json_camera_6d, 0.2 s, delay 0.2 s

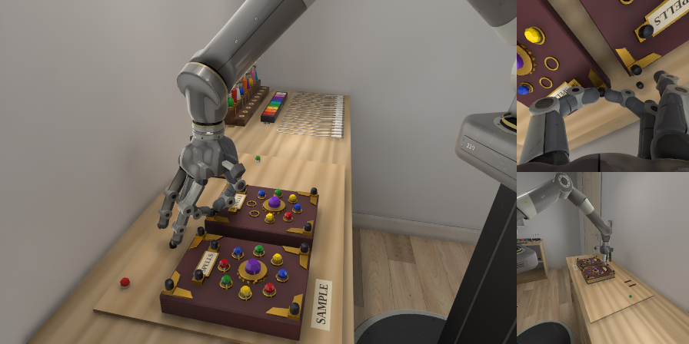R -100 84 760, -4 88 47, -79 26 -55, 7, tips 0 -18 158, 30 95 176, 0 13 160, -30 95 176. Base. Camera 502, 3 -88 -47
{"arm": {"position": [-0.100, 0.084, 0.760], "rotation": [0.609, 0.396, -0.687, -0.792, 0.265, -0.550], "gripper": 0.007, "thumb": [0.000, -0.018, 0.158], "index": [0.030, 0.095, 0.176], "middle": [0.000, 0.013, 0.160], "ring": [-0.030, 0.095, 0.176]}, "base": [0.000, 0.000, 0.000]}

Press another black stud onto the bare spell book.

{"arm": {"position": [-0.100, 0.083, 0.760], "rotation": [0.609, 0.393, -0.689, -0.792, 0.267, -0.549], "gripper": 0.000, "thumb": [0.000, -0.015, 0.157], "index": [0.030, 0.095, 0.177], "middle": [0.000, 0.009, 0.158], "ring": [-0.030, 0.095, 0.177]}, "base": [0.000, 0.000, -0.001]}
